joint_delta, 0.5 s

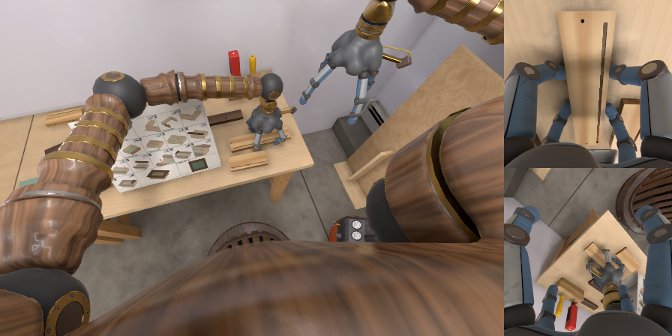R joints 83 91 -78 131 99 -98 -40, 478 -400 297, 0 0 -100, 0 100 0, 195, tips 0 -110 179, 109 0 179, 0 109 179, -109 0 179. L joints 0 78 -102 88 78 -78 135, 555 -204 18, 0 0 -100, -71 -70 0, 90, tips 0 56 178, 55 -2 178, 2 -54 178, -55 3 178. Torso joints 323. Base. Camera 95 -20 745, 41 -11 -91, -26 -97 0

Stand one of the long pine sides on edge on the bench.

R500500499501499500500470t500516500i480500500m500480500r520500500 L517544539541541461500485t500489497i484506496m495516496r515495496 B500500500
